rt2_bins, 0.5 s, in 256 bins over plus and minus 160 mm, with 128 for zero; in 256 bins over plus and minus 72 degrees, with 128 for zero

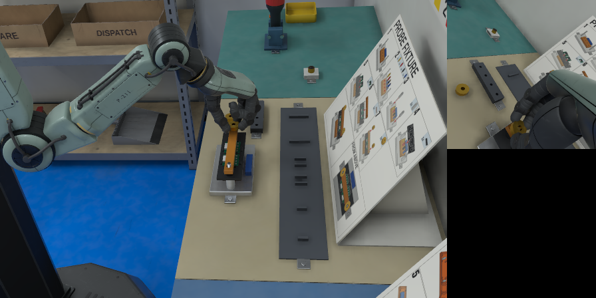R 455 286 89, -1 0 -100, 70 71 0, 14, tips 17 40 148, 32 72 150, 7 73 150, -13 48 73. Camera 841 -586 771, -34 71 -62, 92 37 -8

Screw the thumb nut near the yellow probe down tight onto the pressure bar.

0 128 128 128 128 128 101 255 132 135 123 128 125 127 128 124 126 128 129 125
